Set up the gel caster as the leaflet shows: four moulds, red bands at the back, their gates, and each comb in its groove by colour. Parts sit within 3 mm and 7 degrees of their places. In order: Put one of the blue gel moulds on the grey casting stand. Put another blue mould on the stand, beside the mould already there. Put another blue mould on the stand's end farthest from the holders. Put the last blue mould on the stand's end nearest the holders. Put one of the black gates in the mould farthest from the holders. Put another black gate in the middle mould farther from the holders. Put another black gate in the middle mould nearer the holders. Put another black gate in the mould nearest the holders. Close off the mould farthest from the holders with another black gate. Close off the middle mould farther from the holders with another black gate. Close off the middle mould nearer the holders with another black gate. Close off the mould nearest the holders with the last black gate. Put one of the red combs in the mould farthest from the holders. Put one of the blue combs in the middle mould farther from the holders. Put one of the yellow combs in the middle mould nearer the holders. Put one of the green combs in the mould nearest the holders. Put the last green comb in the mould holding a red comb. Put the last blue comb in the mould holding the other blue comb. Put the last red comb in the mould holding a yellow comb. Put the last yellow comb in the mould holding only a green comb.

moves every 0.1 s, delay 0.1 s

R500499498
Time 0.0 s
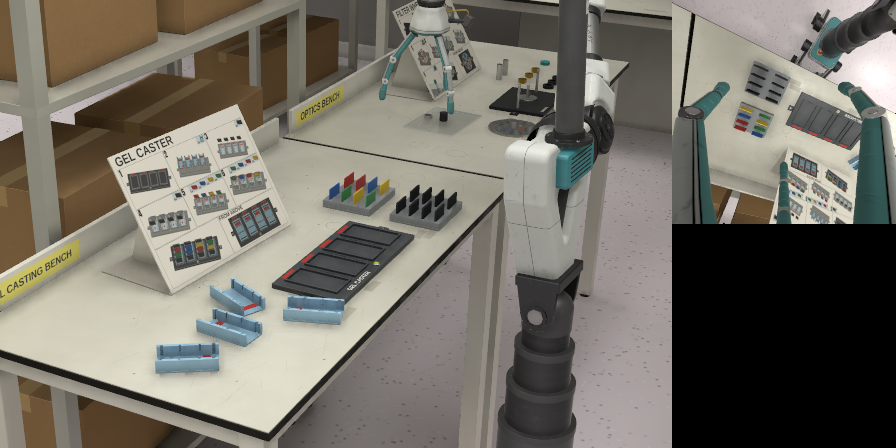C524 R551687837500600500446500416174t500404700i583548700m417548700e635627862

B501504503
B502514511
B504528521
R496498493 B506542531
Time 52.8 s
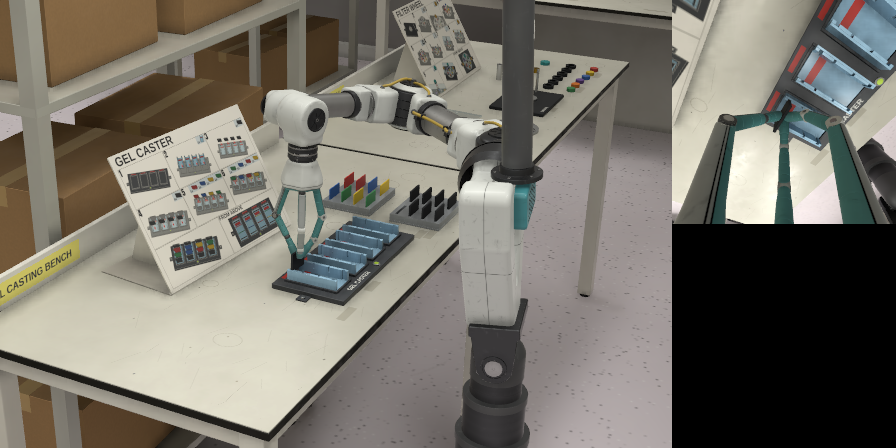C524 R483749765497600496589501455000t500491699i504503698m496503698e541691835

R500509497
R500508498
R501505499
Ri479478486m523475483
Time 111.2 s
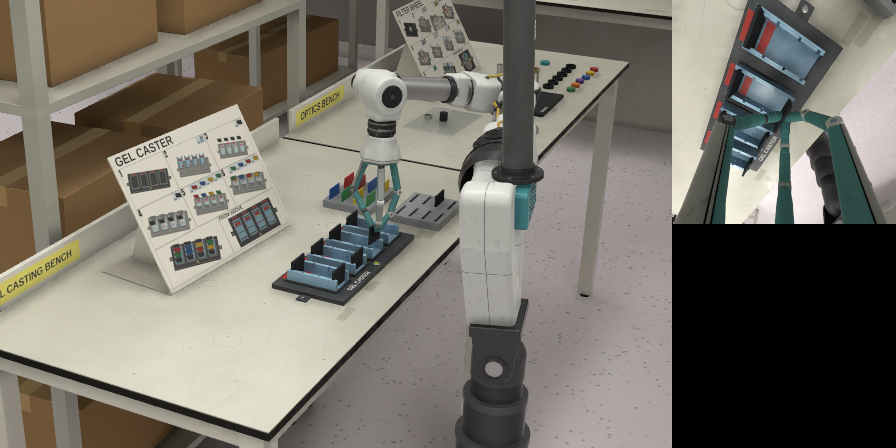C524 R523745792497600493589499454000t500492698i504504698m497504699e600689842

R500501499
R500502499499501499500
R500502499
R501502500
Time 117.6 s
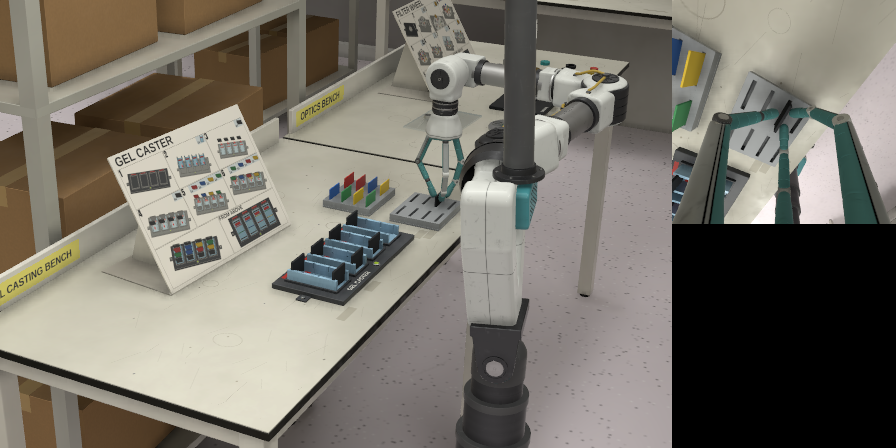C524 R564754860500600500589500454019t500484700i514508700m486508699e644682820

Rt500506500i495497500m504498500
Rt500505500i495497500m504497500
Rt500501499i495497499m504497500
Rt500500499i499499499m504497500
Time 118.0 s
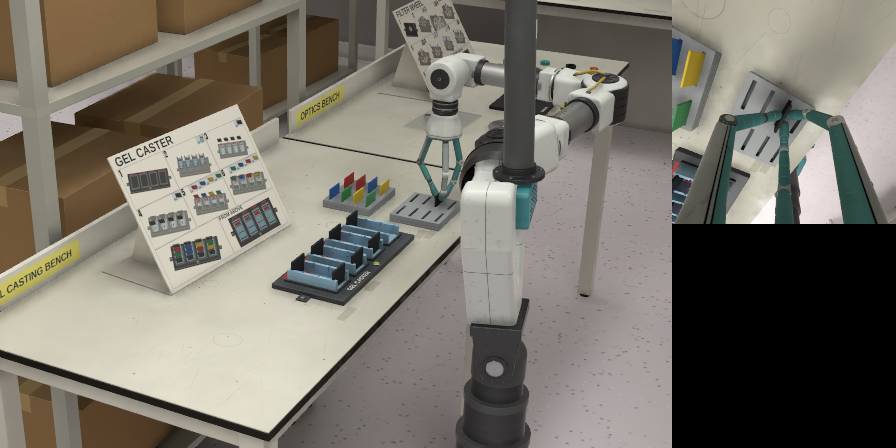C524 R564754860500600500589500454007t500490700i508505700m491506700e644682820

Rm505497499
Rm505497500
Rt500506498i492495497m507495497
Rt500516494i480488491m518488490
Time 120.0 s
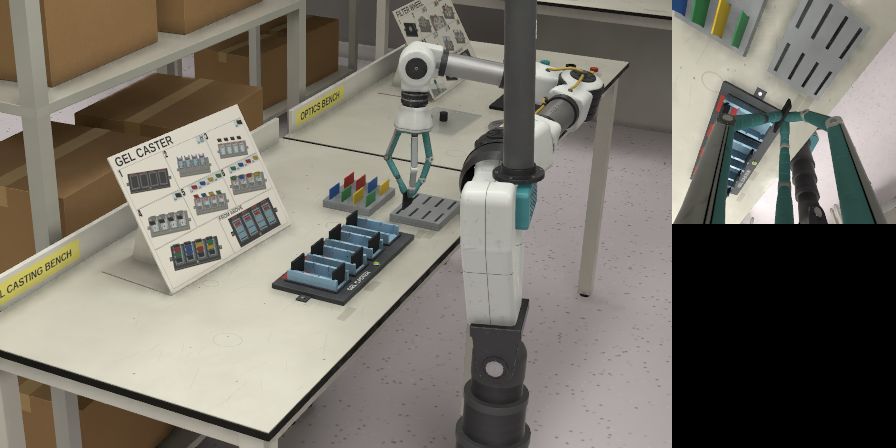C524 R541740825498600495589500454000t500491698i504503698m497503699e631683829

R474505458
R483513471
R492515484499500501500
R498511493
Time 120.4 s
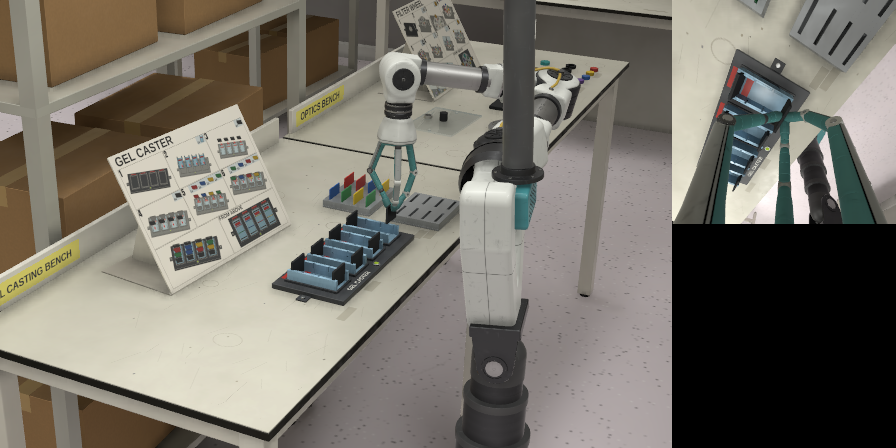C524 R533743812498600493589499454000t500491698i504503698m497503699e620684835

R500505498
hold
hold
hold
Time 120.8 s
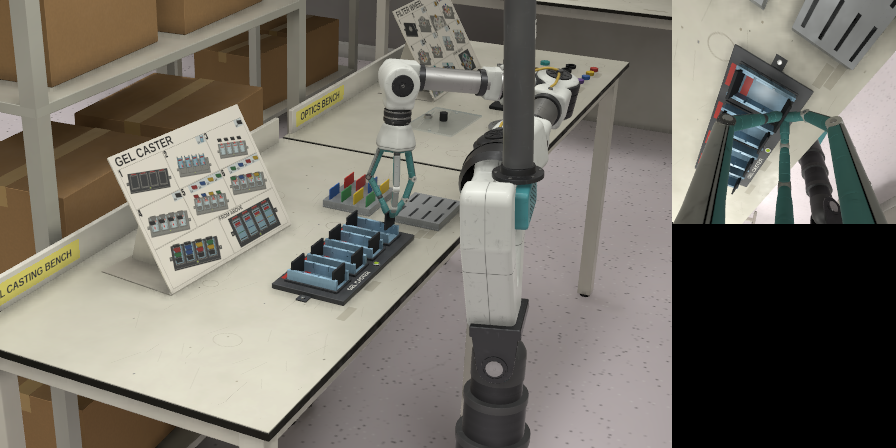C524 R532745812497600493589499454000t500491698i504503698m497503699e620684835

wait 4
R501499498
hold
hold
R502500499499501500500
R502501499498502501500
R502502499
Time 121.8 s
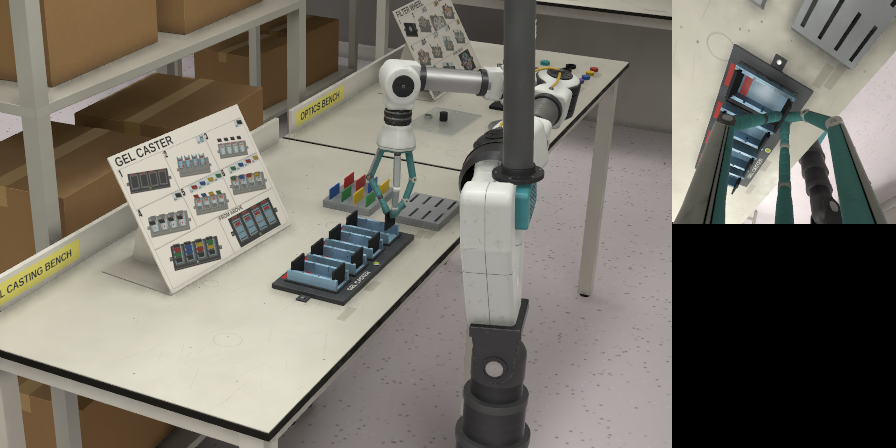C524 R532746811497600492589499454000t500491698i504503698m497503699e621684835

hold
R501501499
R501501500
R501502499501500499500
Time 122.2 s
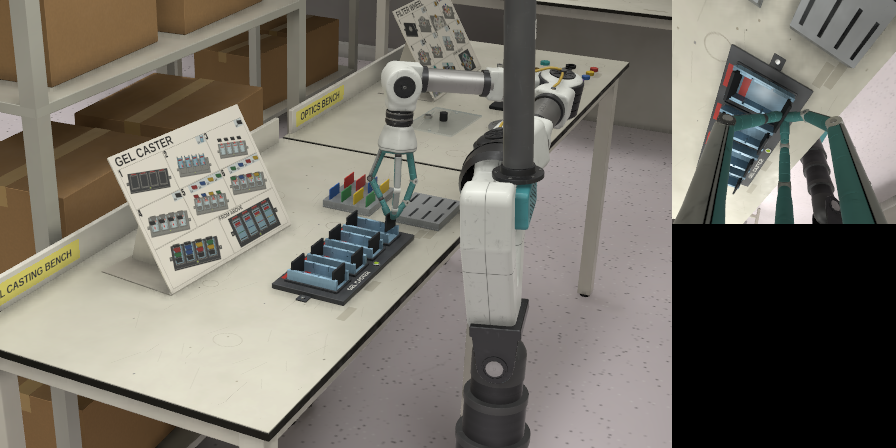C524 R533746812496599491588499453000t500491698i504503698m497503699e622684834

R501503498502500499500
R499504496503500498500
R499505496504500498500
R499506496505500498500
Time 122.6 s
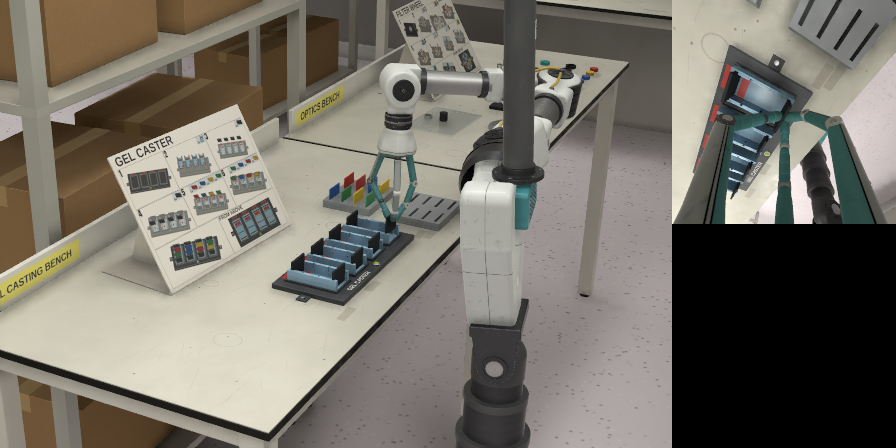C524 R533748812498600493588499453000t500491698i504503698m497503699e621684834

R499508496504500498500
R500508497
R500508497501500499500
hold
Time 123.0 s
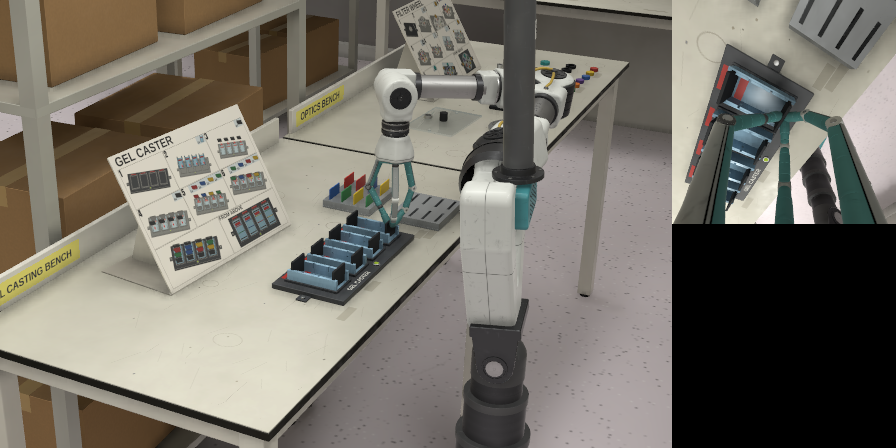C524 R532751811500600497588499453000t500491698i504503698m497503699e618684836

R501502498
hold
hold
Rt500519492i476486487m523485487
Rt500506498i492495497m508495497
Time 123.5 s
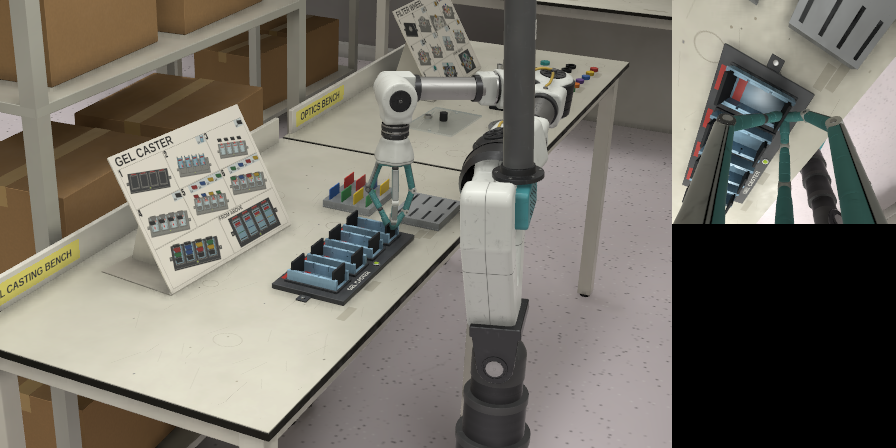C524 R533752811500600497588499453000t500491698i504503698m496504699e618684836

Rt500499500i501500500m499500500
Rt500499500i501500500m499501500
Rt500499500i501501500m499501500
Rt500499500i501501500m499501500
Rt500498500i502501500m498501500
hold
Ri503501500m497501500
Ri504501500m495501500
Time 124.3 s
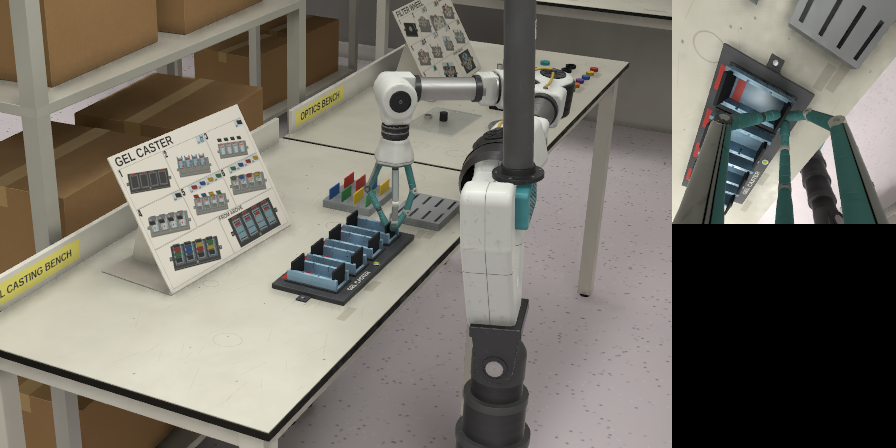C524 R533752811500600497588499453007t500487698i507506699m493506699e618684836

R500497499t500500501
R500487499t500499501m497501500
R499477501e499502500
R497474510i501500500e500504501
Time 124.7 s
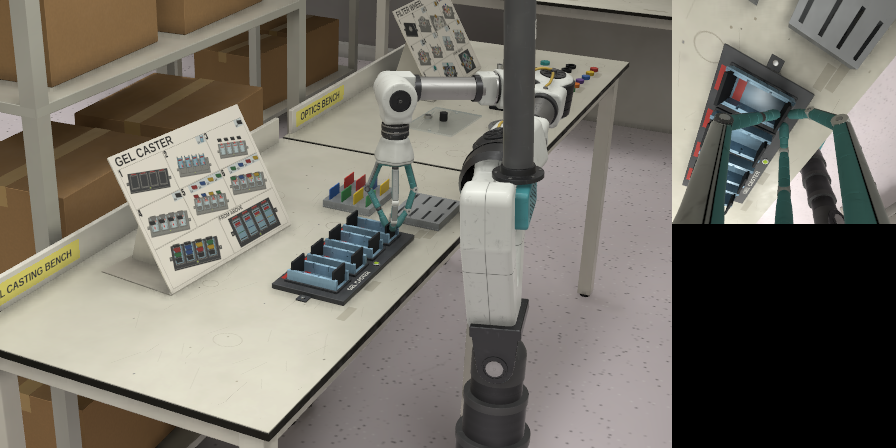C524 R533751811500600497588499453014t500486699i511507699m488507699e618684836

R494478522
R490487538501500500500
R486494550
R484498558
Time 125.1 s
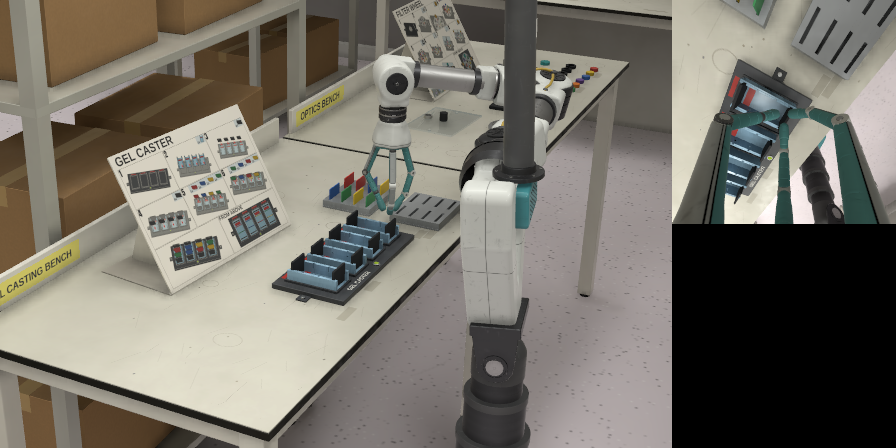C524 R531744818500600497588499453015t500486699i512507699m488507699e617685837

R483499560501499500500
R484499560
R484498560502499500500
R483498560
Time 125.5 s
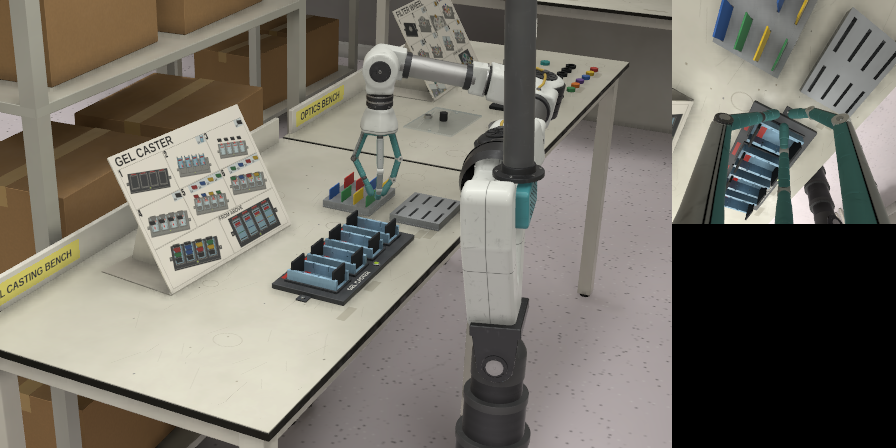C524 R525744839500600497588498453015t500486699i512507699m488507699e612686838

R483498560
R484499560
R484499560
R484499560502499501500
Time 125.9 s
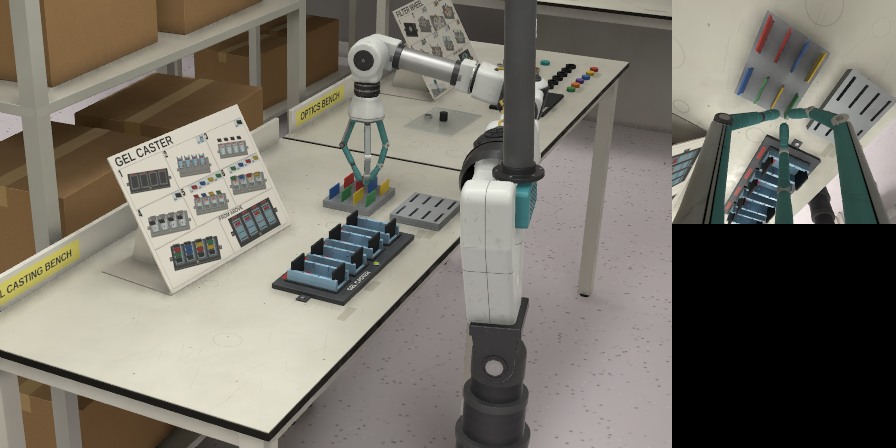C524 R518744861501600498589498454015t500486699i512507699m488507699e603687841

R484499558
R486504550
R489510539503500500500
R494517523
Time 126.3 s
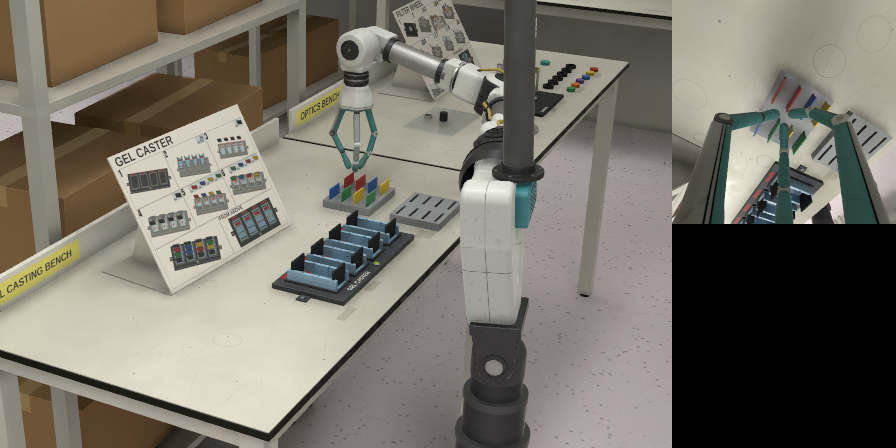C524 R513744881500600498589499454015t500486699i512507699m488507699e591690843

R498520510
R500520501
R500517498
R500511498
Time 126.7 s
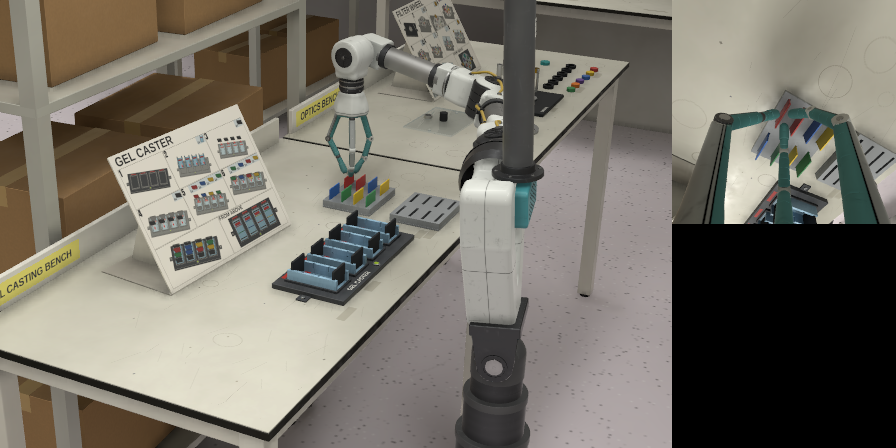C524 R511751888500600500589499454015t500486699i512507699m488507699e588691843

hold
hold
R501498498
hold
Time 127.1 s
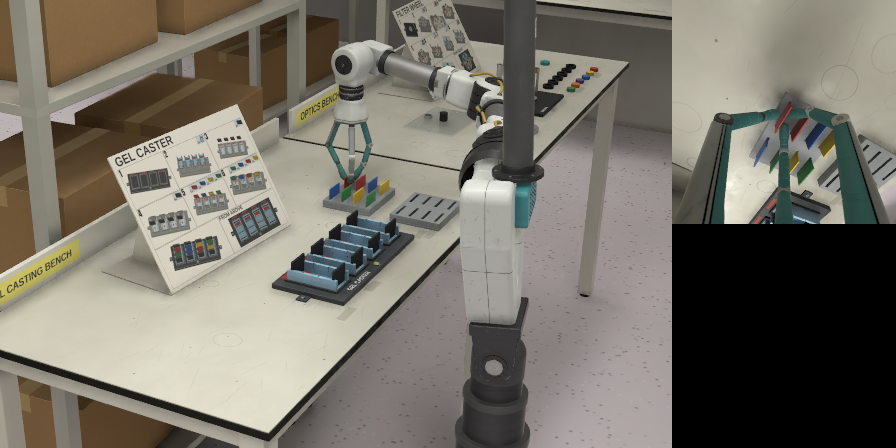C524 R511755888500600500589500454015t500486699i512507699m488507699e588692843

Rt500502500i499500500m502499500
Rt500505500i497498500m504498500
Rm504498500
Rt500505500i497498500m504498500
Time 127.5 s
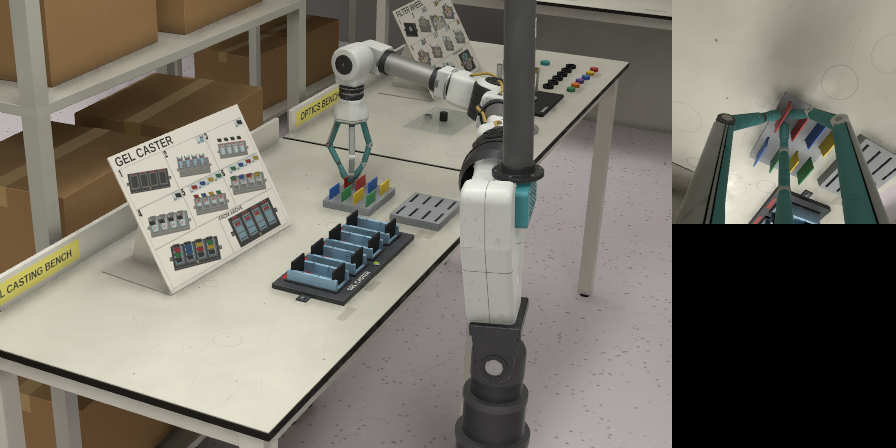C524 R511754888500600500589500454009t500490699i510506699m490506699e589692843

Rt500505500i497498500m504497500
Rt500499500i496498500m504497500
Rt500499500i501501500m504497500
Rt500504499i499499500m502498499
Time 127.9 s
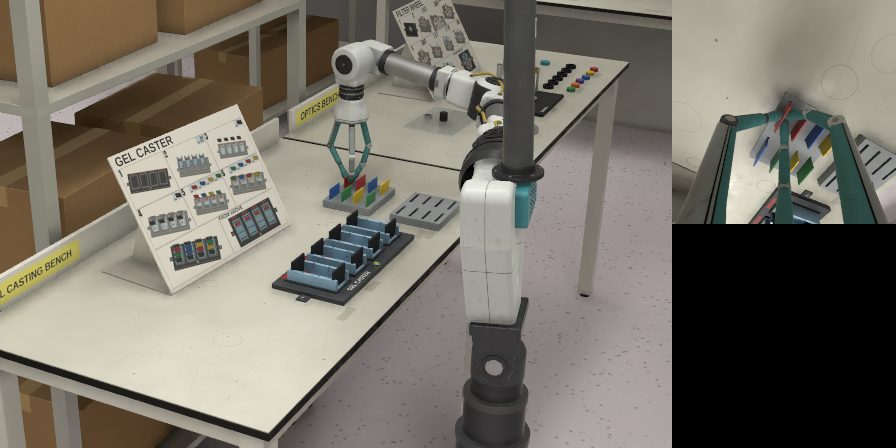C524 R511754888500600500589500454004t500490700i508504699m494504700e589692843

Rt500514495i487493494m513492493
Rt500523490i474485487m525485486
R501496499t500528487i469481482m532479480
R501484498i471481483m531479481
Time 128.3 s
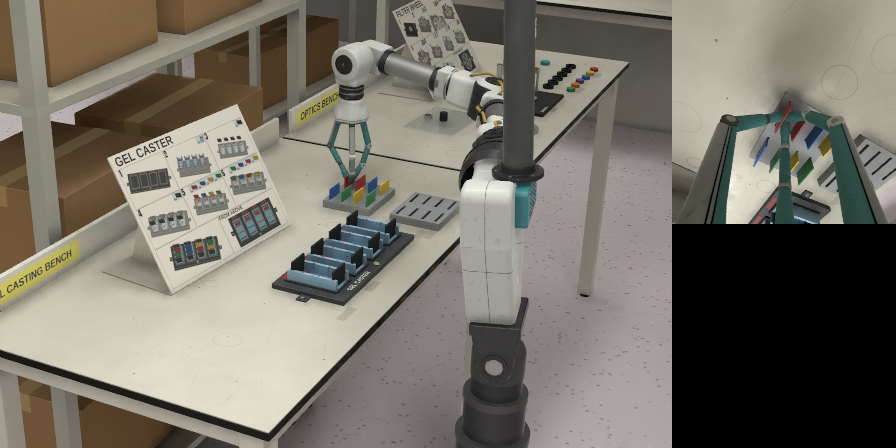C524 R511754888500600500589500454000t500494699i505504698m497504699e589692843

R500470497t500526489i470481483
R499461489m529479482
R496461479
R493472461499500500500t500526488m530480482
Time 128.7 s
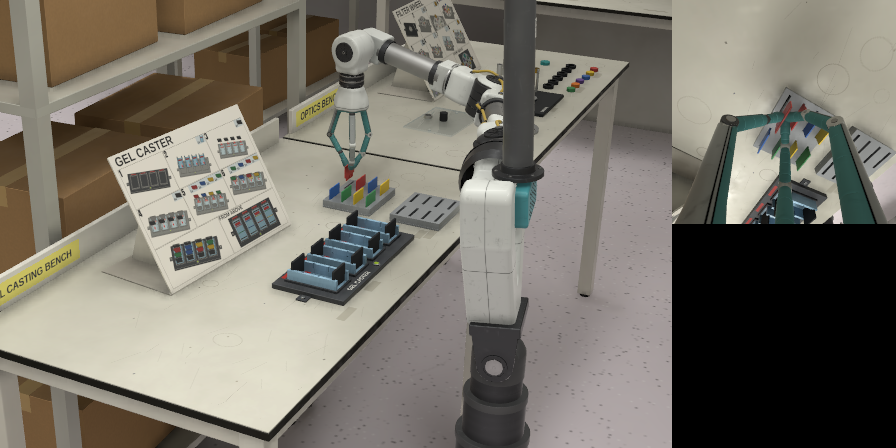C524 R510745886500600500589500454000t500494699i504504698m497504698e588691843

R491484446
R489494435
R489498431498500500500
R489499430
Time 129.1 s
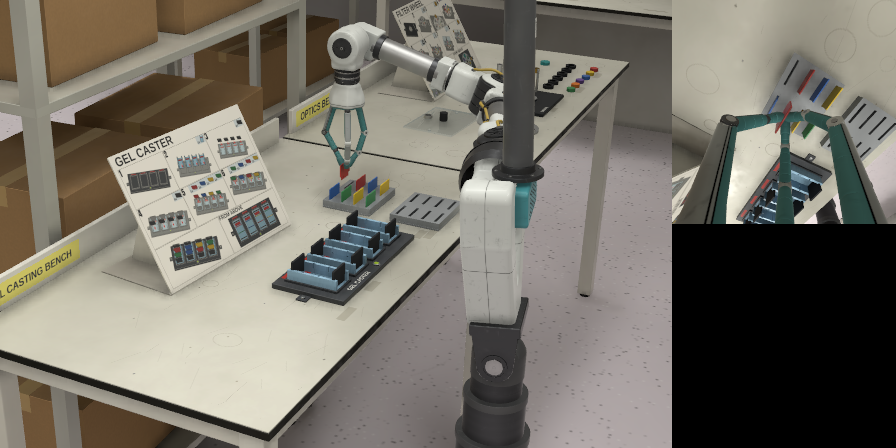C524 R507740868500600500589500454000t500494698i504504698m497504698e590690843

R488499431497500501500
R488499431
R488499431
R488498431498500500500e487501502
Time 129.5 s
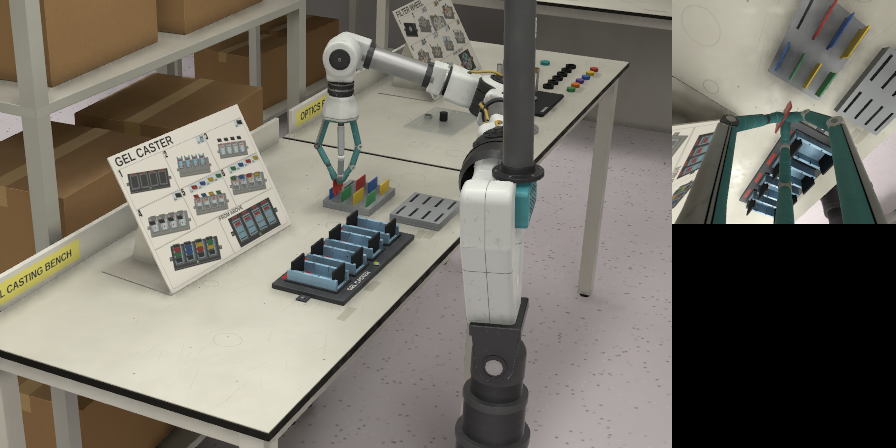C524 R503740844499600498589500454000t500494698i504504698m497504698e590690843

R488498430
R488498431498500501500
R489499431498500501500
R489499431497500501500
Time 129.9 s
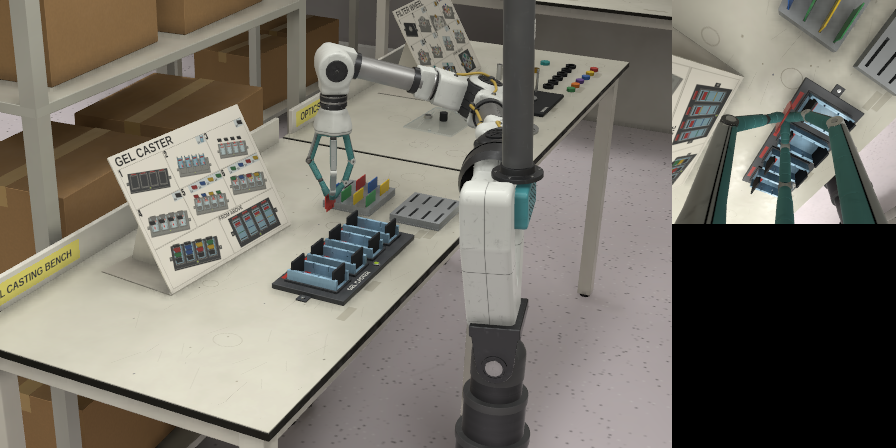C524 R498740820498600497589500454000t500494698i504504698m497504698e583691843

R488499431
R488499431
R488499431498500500500e458504495
R489498431
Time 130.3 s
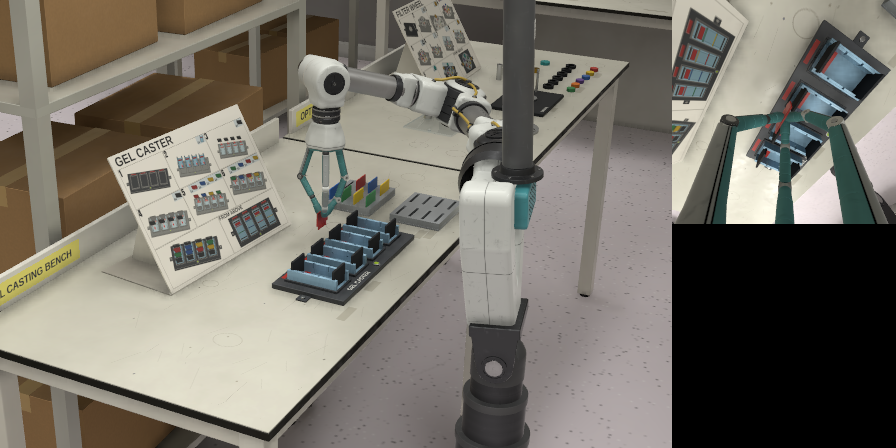C524 R494740796498600495589500454000t500494698i504504698m497504698e570693843

R488498431498500501500
R489499433
R489502438
R493509453
